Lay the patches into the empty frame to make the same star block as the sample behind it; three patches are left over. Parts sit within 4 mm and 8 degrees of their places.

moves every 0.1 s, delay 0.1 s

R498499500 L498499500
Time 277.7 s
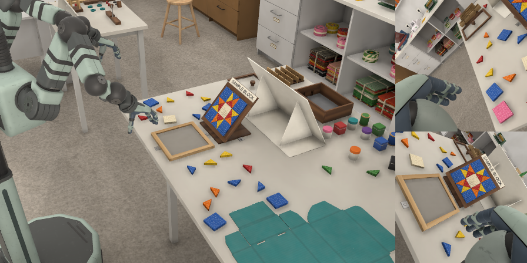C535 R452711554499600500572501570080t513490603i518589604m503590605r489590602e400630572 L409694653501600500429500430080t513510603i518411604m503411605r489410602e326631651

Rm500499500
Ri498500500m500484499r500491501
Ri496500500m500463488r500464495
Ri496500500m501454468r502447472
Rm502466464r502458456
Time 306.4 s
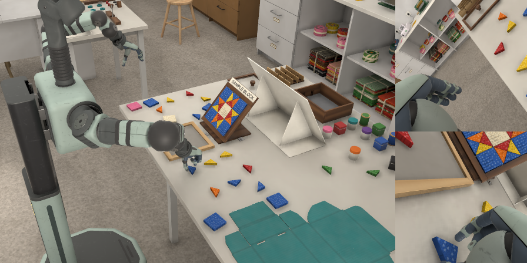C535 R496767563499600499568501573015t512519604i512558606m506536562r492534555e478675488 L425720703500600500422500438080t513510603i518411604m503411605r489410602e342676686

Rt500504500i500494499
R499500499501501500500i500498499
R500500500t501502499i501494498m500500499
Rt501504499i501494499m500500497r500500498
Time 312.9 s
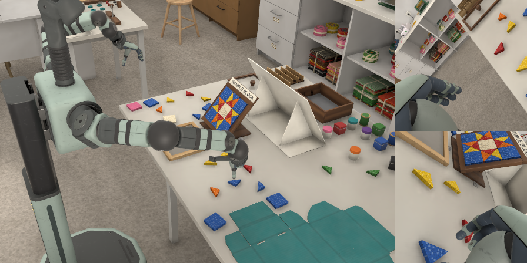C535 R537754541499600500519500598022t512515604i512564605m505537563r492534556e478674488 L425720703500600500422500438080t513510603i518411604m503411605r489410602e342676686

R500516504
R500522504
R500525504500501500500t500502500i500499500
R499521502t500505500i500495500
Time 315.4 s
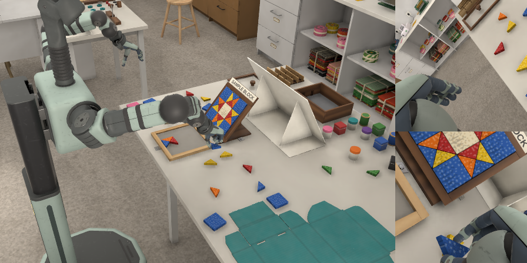C535 R517755587500600500582500557009t513524604i513555605m506537556r492535550e485668513 L425720703500600500422500438080t513510603i518411604m503411605r489410602e342676686

R477500550500526500500
R477500549500525500500
R477501547500523500500
R479503541501519500500e478516560
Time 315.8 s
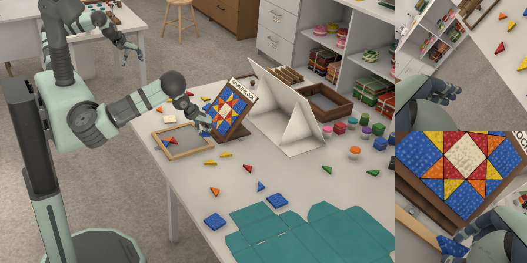C535 R508755608500600499597500523009t513524604i513555605m506537556r492535550e481666547 L425720704500600500422500438080t513510603i518411604m503411605r489410602e342676686

R483507533501515500500e480519547
R490513518500509500500e487518530
R496516506
R500511499
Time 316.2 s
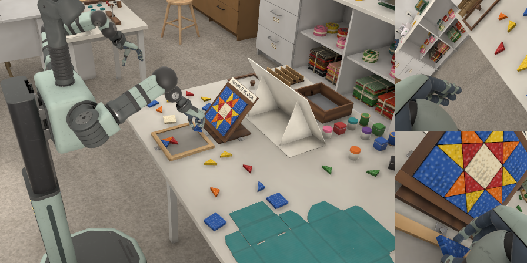C535 R502759620500600499600500505009t513524604i513555605m506537556r492535550e473672567 L425720704500600500422500438080t513510603i518411604m503411605r489410602e342676686

hold
hold
hold
R499501499
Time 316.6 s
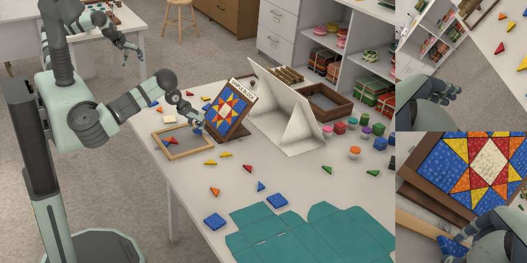C535 R503761620500600499600500505009t513524604i513555605m506537556r492535550e473674568 L425720703500600500422500438080t513510603i518411604m503411605r489410602e342676686

R499503498
R499505498
R500506498i500497500
R500505499t500501500i500499500
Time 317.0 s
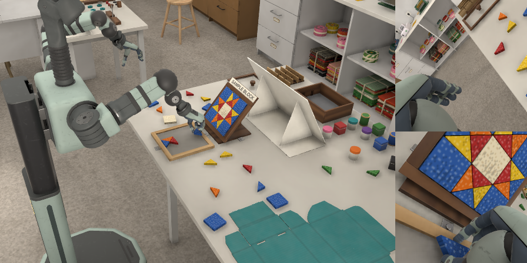C535 R502763620500600499600500505009t513524604i513555605m506537556r492535550e473675568 L425720704500600500422500438080t513510603i518411604m503411605r489410602e342676686

R500503499t500499500i500500499
R500502499i500500499
Rt500499500i500501500
Rt500499500
